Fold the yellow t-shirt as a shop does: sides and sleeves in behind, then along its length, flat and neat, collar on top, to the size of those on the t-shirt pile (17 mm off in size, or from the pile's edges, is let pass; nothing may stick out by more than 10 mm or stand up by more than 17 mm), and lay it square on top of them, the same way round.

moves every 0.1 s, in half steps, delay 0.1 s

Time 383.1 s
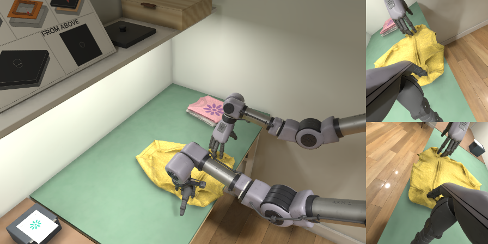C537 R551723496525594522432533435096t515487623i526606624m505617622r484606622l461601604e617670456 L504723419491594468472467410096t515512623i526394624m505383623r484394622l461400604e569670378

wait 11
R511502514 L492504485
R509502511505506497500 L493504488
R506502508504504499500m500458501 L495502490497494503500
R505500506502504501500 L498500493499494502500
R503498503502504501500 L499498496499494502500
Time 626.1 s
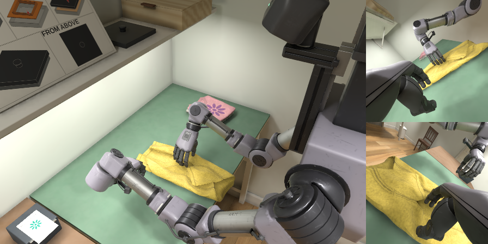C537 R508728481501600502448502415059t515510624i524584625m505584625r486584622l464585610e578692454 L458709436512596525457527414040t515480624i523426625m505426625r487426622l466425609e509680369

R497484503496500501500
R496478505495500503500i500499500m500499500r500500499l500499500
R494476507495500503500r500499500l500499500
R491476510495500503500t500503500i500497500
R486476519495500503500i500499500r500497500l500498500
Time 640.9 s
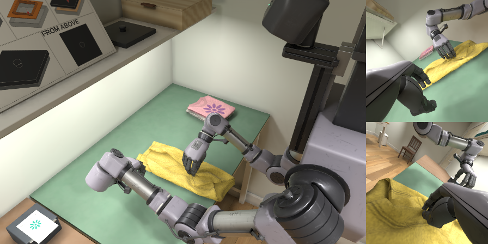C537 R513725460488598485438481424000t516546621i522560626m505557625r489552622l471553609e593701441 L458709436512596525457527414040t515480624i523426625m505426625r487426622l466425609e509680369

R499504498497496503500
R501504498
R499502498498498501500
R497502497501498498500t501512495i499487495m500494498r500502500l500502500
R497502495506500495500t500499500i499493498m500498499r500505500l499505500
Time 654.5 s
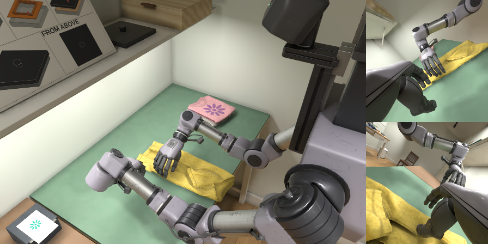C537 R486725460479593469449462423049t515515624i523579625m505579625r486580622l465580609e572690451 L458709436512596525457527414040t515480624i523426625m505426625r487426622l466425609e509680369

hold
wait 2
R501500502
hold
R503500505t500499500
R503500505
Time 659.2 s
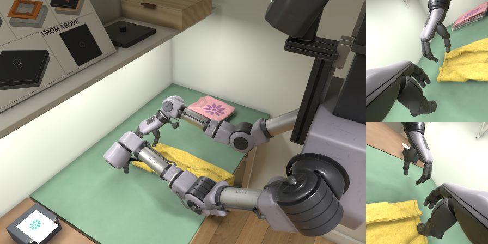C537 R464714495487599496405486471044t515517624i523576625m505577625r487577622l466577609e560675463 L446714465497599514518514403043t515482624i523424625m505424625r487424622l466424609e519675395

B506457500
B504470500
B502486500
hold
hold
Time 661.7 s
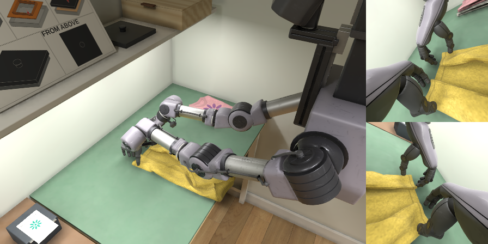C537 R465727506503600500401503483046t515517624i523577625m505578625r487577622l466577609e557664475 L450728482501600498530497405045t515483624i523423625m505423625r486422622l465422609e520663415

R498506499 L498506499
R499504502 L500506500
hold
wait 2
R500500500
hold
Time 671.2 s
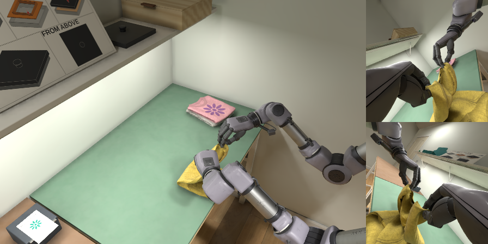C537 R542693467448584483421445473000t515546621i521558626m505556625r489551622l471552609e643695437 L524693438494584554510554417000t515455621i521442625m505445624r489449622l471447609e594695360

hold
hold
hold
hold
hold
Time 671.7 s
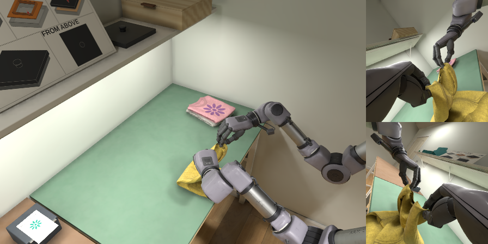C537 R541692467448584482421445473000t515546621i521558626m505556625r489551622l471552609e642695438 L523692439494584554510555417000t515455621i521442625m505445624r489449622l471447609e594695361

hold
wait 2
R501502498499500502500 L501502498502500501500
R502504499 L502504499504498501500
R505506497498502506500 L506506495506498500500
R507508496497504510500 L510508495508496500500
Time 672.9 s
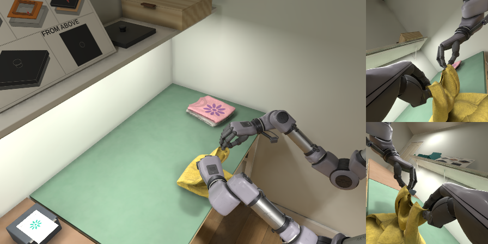C537 R544696465437576483427435479000t515547621i521558626m505556625r489551622l471552609e651700433 L526696437488576564514565425000t515455621i521442625m505445624r489449622l471447609e602700354

R514522489495508517500 L515522490520490504500
R514524489495508517500 L515524490518490503500
R514524489497508518500 L515522490517490505500
R514524489497510518500 L514522489517490505500
R514522489497510518500 L513524491517490505500
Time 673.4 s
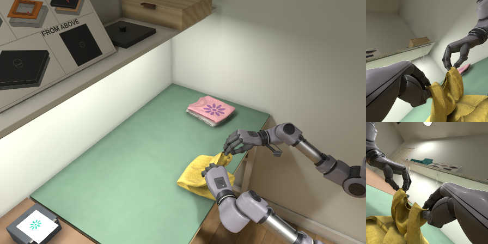C537 R547702462425564485437423487000t515547621i521558626m505556625r489551622l471552609e662703428 L530702434479564574517577439000t515455621i521442625m505445624r489449622l471447609e613703347

R512522489497510518500 L515524492517490505500
R511524491497510518500 L514524494517490505500
R512526489499510518500 L514524494517490507500
R512524489499510518500 L513524491517490507500
R512524489499510516500 L513524491515488506500
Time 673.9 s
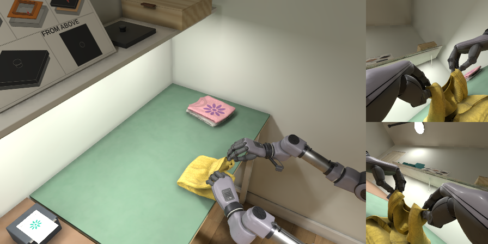C537 R550707460414550491450413495000t515547621i521558626m505556625r489551622l471552609e671705423 L533707433469550581518587453000t515455621i521442625m505445624r489449622l471447609e620705340

R511526491499512516500 L512526493515488506500
R511526491499512516500 L512526495515490506500
R509526490499510516500 L512526495515490506500
R505524489500508515500 L511524497515490506500
R506524493500510515500 L507524496514490508500
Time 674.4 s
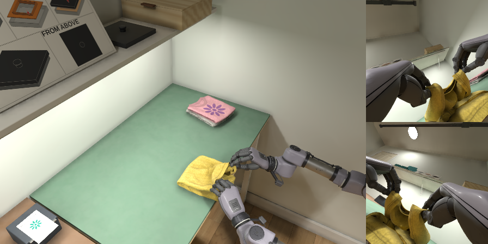C537 R553715457406535501465406500000t515547621i521558626m505556625r489551622l471552609e678706424 L537715431456535583517594469000t515455621i521442625m505445624r489449622l471447609e622706333

R506524495500510515500 L506522495512492508500
R505522497500508513500 L506520495511492505500
R503516497501506511500 L504518499509492505500
R503512497502506509500 L502514499507494504500
R501508498 L501508498
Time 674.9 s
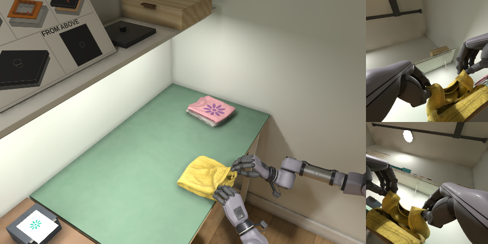C537 R554720456404525509475403503000t515547621i521558626m505556625r489551622l471552609e677706426 L538720430448525582514597479000t515455621i521442625m505445624r489449622l471447609e620706332

R498506499499502502500 L501506498501498502500
hold
hold
hold
hold
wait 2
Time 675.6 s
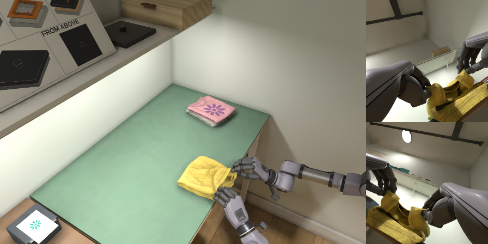C537 R554721456403523511477403503000t515547621i521558626m505556625r489551622l471552609e676706426 L538721429446523581512597481000t515455621i521442625m505445624r489449622l471447609e619706333

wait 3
R502502501 L500502500
R502504501
R504506501 L499504498
R503506503 L499506496
R503506503 L499508496
R501506502 L499508496
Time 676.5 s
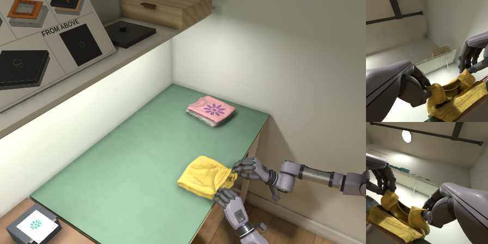C537 R555722457403523511477403503000t515547621i521558626m505556625r489551622l471552609e677706427 L538722429446523581512597481000t515455621i521442625m505445624r489449622l471447609e619706333

R502506501
R502502501m500493497 L499502498t503481491i499516494
R500496500t502513495i499487495m500496498r500502500l500502500 L498498499t502487495i499512496m500504499r500498500l500499500
R498492501t501500500i499494497m500499499r500505500l499505500 L499492502t501500500i500505498m500500501r499494500l499495500
R498492501t500487503i500502499m500505500r499510500l499507500 L499490502t500513503i500497500m500494501r499493499l498492500
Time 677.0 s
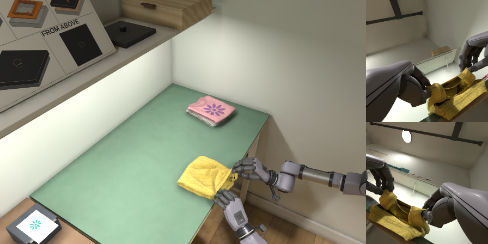C537 R555722457403523511477403503000t515547621i521558626m505556625r489552622l471552609e677706427 L538723428446523581512597481000t515455621i521442626m505444624r489448622l471446609e618706332

R500492500t500489503i500499499m500501500r500505500 L499492502t500510503i500500499m500497501r499494500l499495500
R500492500t500486503i500503500m500505501r499506500l499506500 L499494502t500513503i500496500m500494500r499494500l499494500
R498492499t500494501i500502500m500502500r500502500 L499494502t500505501i500498500m500499500r500497501l500498500
R498494499t500494500i500505500m500505500r500505500l499506500 L499492502t500505500i500495500m500496500r500495500l499495500
R498494499t499500500i500501500m500501500r500501500l500501500 L500494500t500500499i500499500m500499500r500499500l500499500
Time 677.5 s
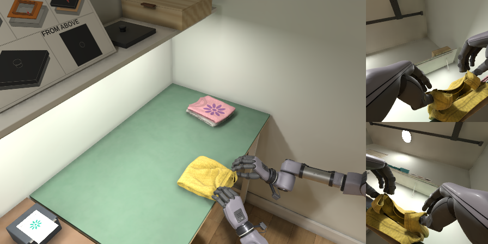C537 R555720457403523511477403503013t515532625i522560625m505560625r488560622l469561609e677706426 L537720429446523581512597481015t515468625i522439625m505439625r488439622l469438609e619706332

R500496500t500497500i500504500m500504500r500504500l499504500 L501496498t500503500i500496500m500496500r500496500l499496500
R502498501t500499500i500502500m500502500r500502500l500502500 L501498496t500501500i500499500m500499500r500498500l500499500
R506498500t500495500i500505500m500505500r500505500l499505500 L502498494t500505500i500495500m500495500r500495500l499495500
R511496499t500499500i500501500m500501500r500501500l500501500 L504498493500502500500t500502500i500499500m500499500r500498500l500499500
R513498500502498501500t500496500i500504500m500504500r500504500l499503500 L507498490t500504500i500496500m500496500r500496500l499496500
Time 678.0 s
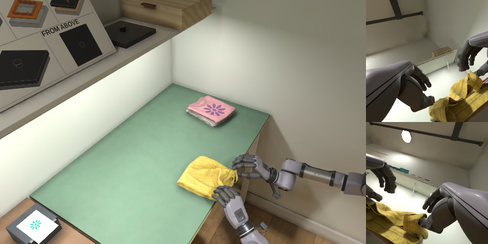C537 R556719457403523511477403503023t515528625i522565625m505566625r488566622l468567609e679706426 L538719428447523581512597481024t515472624i522434625m505434625r487434622l468433609e620706331

R515498498t500499500i500501500m500501500r500501500l500501500 L508498486t500501500i500499500m500499500r500499500l500499500
R517498499500498500500t500495500i500505500m500504500r500505500l499504500 L508498486500502500500t500504500i500495500m500495500r500496500l499496500
R517500499t500499500i500501500m500501500r500501500l500501500 L510500486t500501500i500499500m500499500r500499500l500499500
R515500498500498500500t500496500i500504500m500504500r500504500l499504500 L510500486500502500500t500505500i500496500m500496500r500496500l499496500
R518502497500496500500t500499500i500501500m500501500r500501500l500501500 L510500486500504500500t500502500i500499500m500499500r500499500l500499500
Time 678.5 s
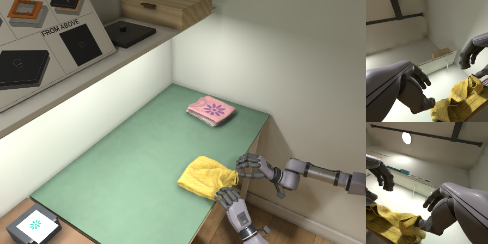C537 R560719456403523509477403502029t515525625i522569625m505569625r487569622l467570609e683706426 L540719424448523582512597481030t515476624i522430625m505431625r487430622l467430609e622706327

R518502497t500496500i500504500m500504500r500504500l499504500 L510502486t500505500i500495500m500495500r500495500l499495500
R518502497500498500500t500499500i500501500m500501500r500501500l500501500 L510502486500502500500t500501500i500499500m500499500r500499500l500499500
R513502498500498500500t500496500i500504500m500504500r500504500l499504500 L510502488502502501500t500504500i500496500m500496500r500496500l499496500
R511504497500498500500t500499500i500501500m500501500r500501500l500501500 L507502490502502501500t500501500i500499500m500499500r500499500l500499500
R509502498500498500500t500495500i500504500m500504500r500504500l499504500 L504502493500502500500t500505500i500496500m500495500r500495500l499496500
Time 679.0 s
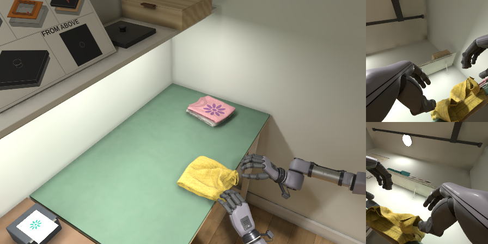C537 R564720456403523507477403502036t515521625i523573625m505573625r487573622l466573609e686706426 L543720421450522584511598481038t515480624i523426625m505426625r487426622l466426609e623706324

Rt500493500i501506500m500506500r499506500l499506500 Lt500507500i501493500m500493500r499493500l499493500
R502500501t500490500i501509500m500510500r499509500l498508500 Lt500509500i501491500m500491500r499491500
Ri501508500r499508500l499505500 L500500500
Rl499504500 Ll499497500
Ri500502500
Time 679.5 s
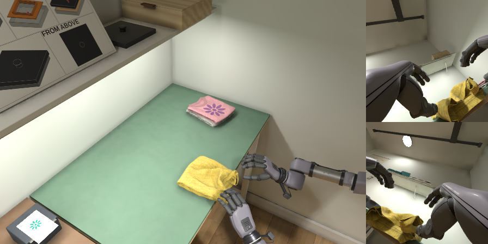C537 R565720455403523506477403501056t515512625i524582625m505583625r486583622l465581609e687705426 L543720420450522584511597481057t514489624i524417625m505417625r486417622l465419609e623705323

hold
Rl500501500 L500502500498500499500
R498500499498498499500r500499500 L500502500496502501500
R496500499495498496500 L501502502493504504500
R494498500493498494500i500499500l500499500 L499502502489504507500
R494498500492498491500t500501500m500499500 L499504504485504510500
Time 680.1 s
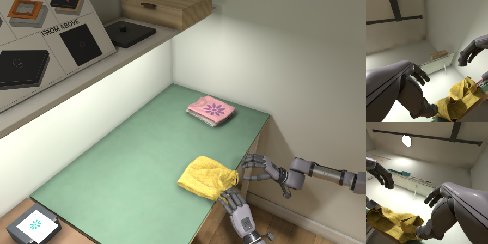C537 R565720455403524505476403503058t515511625i524583625m505583625r486583622l464584609e687705426 L544720420451524584510597478058t514489624i524417625m505417625r486416622l464416609e623705323

R492498498490498491500i500498500m500498500r500499500l500498500 L500506506482506511500
R492498498487496488500t501504500i500498500m500499500 L502506509480506513500
R490498499487496488500t501508500i500496500m500498500r500498500l500498500 L500508508476506516500
R489498501487496488500t501500500i500499500m500499500 L500508508476506516500
R489498501487496488500t500504500i500497500m500497500r500498500l500498500 L500508508476506516500
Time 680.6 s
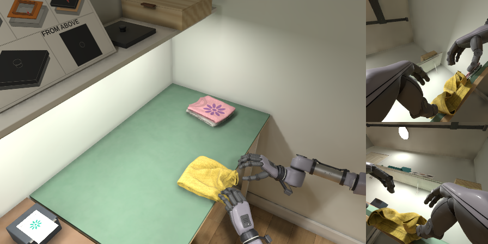C537 R562720455406533499467406511052t515514625i524581625m505582625r486582622l465582609e687706423 L544722422452533581497592461058t514489624i524417625m505417625r486416622l464416609e624705323

R491498502488496486500t500498500i500499500m500498500 L500508508478504517500
R491498502488494486500t499501500r500498500l500498500 L499508510478502517500
R491500502487494488500t500502500i500499500 L499510510478502517500
R491500503487494488500t500501500m500498500r500498499l500498500 L498510512480502517500t501500500i500501500m500501500r500501500l500501500
R489500501488494486500t500502500m500499500r500498499 L498510512480502519500
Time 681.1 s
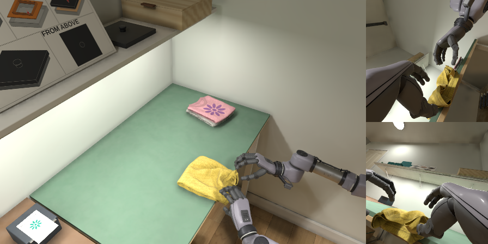C537 R560720455411544490455413520048t515516625i523579625m505579625r486579622l465579609e684706419 L543725424449542575482580443058t514489624i524417625m505417625r486416622l464416609e625706328

R489502503488494486500t500506499i500496500m500497500r500497500l501497500 L498510512480502519500t500499500i500502500m500502500r500502500
R489504503487494488500t500502500i500497500 L500510515482502518500t500499500i500501500m500501500r500501500
R491506503489494488500t500504500r500497500l501497500 L499510516482500518500t500498500i500502500m500502500r500501500l500501500
R491506502489494488500t500509498i500495499m500497499 L498510514484500518500t500495500i500502500r500501500
R493506502491494489500t500501500i500498500m500497500r500497500l500498500 L498510512487500517500t500499500i500501500l500501500
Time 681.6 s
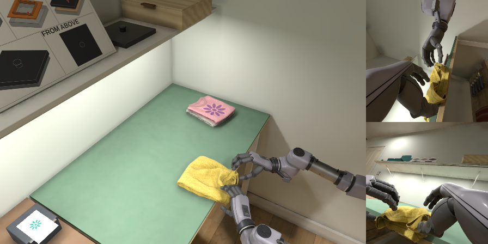C537 R557721455417552479444422527041t515520624i523575625m505576625r487576622l466576609e678705417 L543728428443545568468565431055t515489624i524418625m505418625r486418622l464418609e628705335

R493506502492494491500t500502500m500499500r500496500l501496500 L497508510487500515500t500499500r500501500l500501500
R495504503494496492500t500502500i500498500m500499500r501494500l501495500 L499506510490500512500t500501500
R496502501495498494500t500498500i500500501m500499500r500499500l500500501 L500504506494500507500
R496500499497498497500r500502500l500502500 L499502502497498503500
Ri500501500
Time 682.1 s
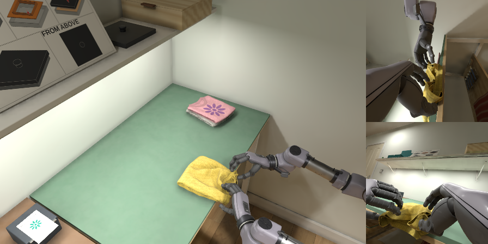C537 R556722455423557471437429530033t515525624i523572625m505574625r487570622l467571609e675705418 L542730430437544564461553425052t515487624i524419625m505419625r486419622l465419609e629705340

L499500502499500502500
hold
L500500500
hold
Lr500503500l501503500
Lt500495500i500503500m500502500
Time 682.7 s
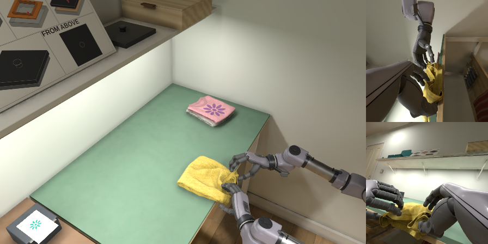C537 R556722455423557471436429530037t515521624i523573625m505573625r487573622l466574609e675705419 L542730430436544563461552424050t515485624i523421625m505420625r486421622l465421609e629705340

Lt500499500i500501500r500501500
Lt500497500i500502500m500501500r500501500
Lt501491499i500505500m500503499
Lt500499500i500501500m500501500
Rt500501500r500498500l500498500 Lt500493500i500504500m500503500r500505500l501505500
Rt500505500i500498500m500499500r500495500l501495500 Lt499502500i500501500r500503500l500502500
Rt501510499i500495500m500498500 Lt500496500i500503500m500501500r500505500l501504500
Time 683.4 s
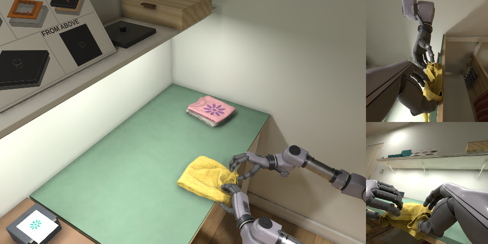C537 R556722455423557471436429530036t515522624i523573625m505573625r487572622l467573609e675705419 L542730430436544563461552424041t515479624i523424625m505423625r487424622l466424609e629705340

Rm500497500r500496500 Lt500503500i500500501m500501500r500499500l500499500
R500502500t501510498i500494499m500496499r500497500l501497500 Lt500500501i500502500m500503500r500502500l500502500
Rt500505499m500496499r500496500l501496500 L500502500t500497500i500502500m500502500r500504500l501504500
R499500502t500501500m500497500r500496500 Lt501490498i500506498m500503499r501506500l501505500
Rt499497501i500500501l501497500 L500500500t501488497i500506499m500503499r500505500l501505500
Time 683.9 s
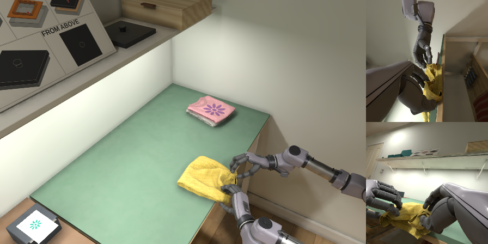C537 R556723455423557471436429530018t516534622i522565624m505568624r488566622l468566609e675705419 L542730430436544563461552424037t515478625i523427625m505426625r487428622l467428609e629705340

Rt499496501r500498500 Lt500493499r500503500
Lm500502500r500502500l501502500
R498502499t500497501i500501500r500501500l500501500 Lt500497500i500502500m500502500r500502500l500502500
Rt500497501r500503500l499503500 Lt500495499i500504500m500503500r500503500l501503500
Rt500497501r500504500l499504500 Lt501492498i500505499m500504500
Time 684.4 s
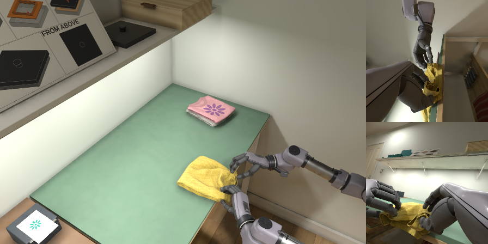C537 R555723455423557471436429530023t515529624i522566625m505567625r488564622l468565609e674705419 L542730430436544563461552424022t516468623i522433624m505430624r487433622l468432609e629705340

Rt500500501i500499500m500499500r500501500l500501500 Lt501490498i500506499m500505500r500503500l501503500
R498502501t500502500m500500501r500498500l500498500 Lt501488496i499507498m500505499r500503500l501503500
Rt500508498i500496499m500499500r500495500l501495500 Lt501488496i499508498m500505499r500503500
R498502501t501515496i499493498m500496499r500495500 Lm500505499r500503500l501503500
R498502501t502520493i499490497m500494498l501497500 Lt501490496i499507498m500505499r500503500
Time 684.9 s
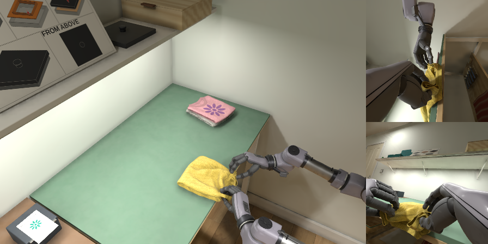C537 R555723456423557471436429530018t515532624i522564625m505567625r488563622l468564609e674705419 L542730430436544563461552424004t516457620i522440623m505436624r488437622l468436609e629705340

R498502501t503522491i499488497m500493498 Lt501488495i499509498m500505499l501503500
R498502501t502517492i499490497m500494498r500498500l500498500 Lt502486494i499510497r500502500
Ri499490497 L500502500t502485494i499512497m500505499r500502500l500502500
R498502501t502515494i499489496m500495499r500498500l500498500 Lt502484493i499512496m500505499r500503500l500502500
Ri499488496r500498500l500498500 Lt502485493m500506498
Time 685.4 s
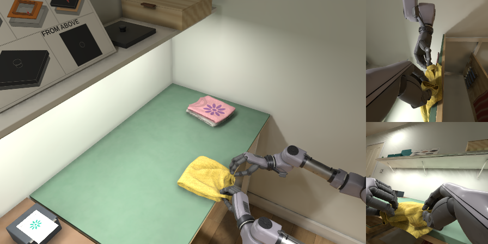C537 R554724456423557471436429530000t516545620i522559624m505561624r488560622l469561609e674705420 L542730430436544563461552424001t516456620i522440624m505439624r488441622l469440609e629705340

Rm500495499r500498500l500498500 Lt502486494m500506498r500503500l501503500
Rt502515493i499487495m500494498r500497500l501497500 Lt502485493i499513495
Rt502516492i499486495m500493497 Lt502483492i499514495m500506498
Lm500507498
hold
Ri499485495m500493498 Lt503482492i499515495r500501500
Rt502517492 Lm500507497l500501500
Rr500499500l500499500
Rt502518492i499485494m500493497 Lt503481491i499516494m500508497r500501500
Ri499485494m500494497r500498500l500498500 Ll500501500
Lr500501500
Rt502517492i499484494m500494498 Lt503480491
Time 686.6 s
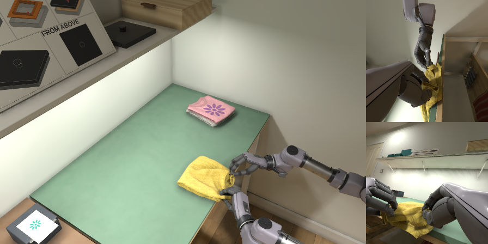C537 R554724456423557471436429530000t516547621i521559625m505558624r489554622l470555609e673705420 L542730430436544563461552424000t515456621i522441625m505440625r489446622l470445609e629705340

Lr500501500
Rm500493498r500499500
Rt502518491m500493497l500499500 Lt503480490i499517493m500509496l500501500
Ri499483494 Lr500501500
Rr500499500 L500498500501500498500
R500498500m500493497l500499500 L500498500501500496500
R500496500501500502500t503519491i499483493 L498496499504502495500
R500496500501500504500 L498492499505502491500
R500496500503500505500m500493497r500499500 L497490497506502485500
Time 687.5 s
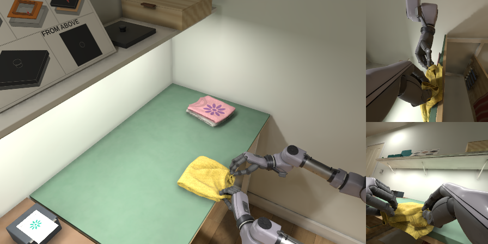C537 R554723456422556471437428529000t516547621i521558626m505557625r489552622l471554609e673705420 L542729430438545565462555426000t515455622i522440625m505440625r489447622l470446609e629705340

R502492501502500507500t503519490m500492497l500499500 L497488497510502482500
R502490501502502507500i499482493 L495486496513502479500
R499490502504502507500t503520490 L495484496516502475500
R499490502503500509500 L495482494516502474500
R499490502503500509500 L495482496516502475500
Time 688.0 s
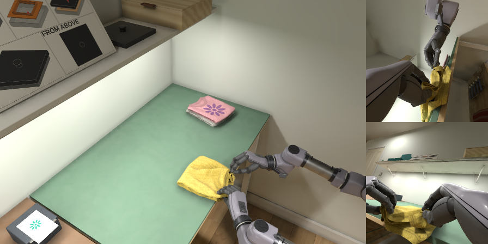C537 R554721456418551473443423528000t516547621i521559626m505557625r489552622l471553609e675705422 L541725430450549572474571434000t515455622i522440625m505440625r489447622l470446609e624705336

R499490502503500509500m500492496r500499500 L494482498516500475500
R499490502503500509500l500499500 L493482496516500475500
R499488504503500509500 L493482496518500474500
R499490504502500509500 L493484496518500476500
R498490501501500511500 L494484498518500476500
